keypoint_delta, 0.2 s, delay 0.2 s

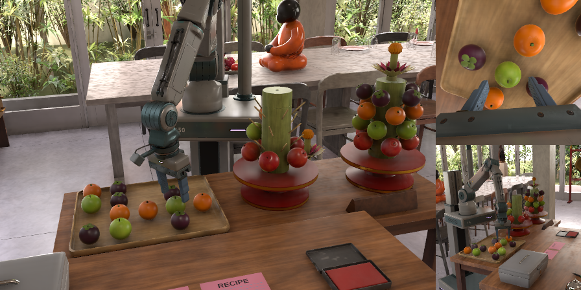R -128 520 986, 9 99 10, -74 0 67, 69. Base. Camera 590, -1 37 93, 100 2 0

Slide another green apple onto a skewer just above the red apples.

R500537500500501499500501499 B500500500
